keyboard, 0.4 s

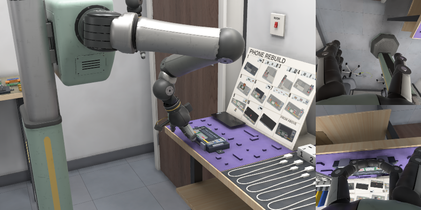R 95 612 1317, 40 90 18, -39 -1 92, 0, tips 0 -9 130, 23 103 129, 0 6 131, -23 103 129. L -112 377 1776, 0 100 0, 40 0 -92, 126, tips 0 76 145, 23 -74 147, 0 -74 147, -23 -74 147. Base. Camera 632, -2 34 94, 100 4 0

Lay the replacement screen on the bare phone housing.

R> d8 r1 w3 thumb 0 3 -1 index 0 -5 4 middle 0 -2 -2 ring 0 -6 4
